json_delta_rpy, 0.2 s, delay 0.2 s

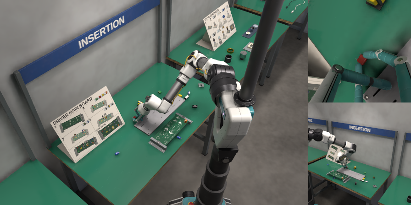R 463 -517 19, 44 -35 -83, -65 51 -56, 43, tips 0 53 154, 14 6 202, -13 6 201. Base. Camera 365 817 1513, -2 -70 -71, -100 3 0

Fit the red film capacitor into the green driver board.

{"arm": {"position": {"x": -4.0, "y": 5.1, "z": 27.5}, "rotation": {"roll": 2.1, "pitch": -1.9, "yaw": -4.0}, "grip": 0.16}}
